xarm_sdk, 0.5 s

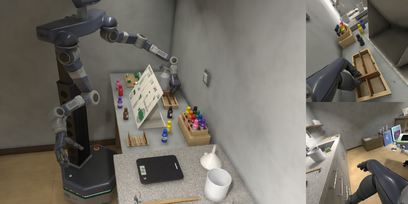R 359 -559 141, 76 7 -64, 9 -100 0, 96, tips 15 -12 123, 21 106 124, 4 106 125, -13 107 122, -28 104 102. L 512 384 62, -9 -9 -99, -67 75 -1, 0, tips 14 -38 125, 24 -51 126, 6 -55 125, -10 -43 57, -21 -41 52. Base. Camera 1037 -1272 1067, -32 78 -54, 91 41 6
right.set_servo_cartesian([358.6, -559.3, 141.2, 179.9, -50.0, 5.2])
right.set_gripper_position(850)
right.move_thumb(15.0, -12.1, 123.1)
right.move_index(21.1, 105.7, 124.2)
right.move_middle(4.0, 106.3, 125.3)
right.move_ring(-12.5, 106.7, 121.6)
right.move_little(-28.1, 104.4, 102.2)
left.set_servo_cartesian([512.2, 383.6, 62.2, -179.4, -7.2, -138.4])
left.set_gripper_position(0)
left.move_thumb(14.0, -38.4, 124.9)
left.move_index(23.9, -51.5, 126.0)
left.move_middle(5.8, -55.0, 125.4)
left.move_ring(-10.0, -42.6, 57.3)
left.move_little(-21.4, -41.0, 51.9)
base.move(0.0, 0.0, 0.0)

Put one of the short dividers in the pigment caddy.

right.set_servo_cartesian([358.2, -559.3, 141.4, 180.0, -50.0, 5.1])
right.move_thumb(14.9, -12.0, 123.1)
left.set_servo_cartesian([511.9, 384.0, 56.2, -179.4, -7.1, -138.3])
left.move_thumb(16.6, -48.8, 121.8)
left.move_index(23.8, -51.0, 124.8)
left.move_middle(6.4, -51.9, 124.2)
left.move_ring(-10.1, -42.9, 57.1)
left.move_little(-20.9, -40.4, 52.7)
base.move(0.1, 0.0, 0.0)
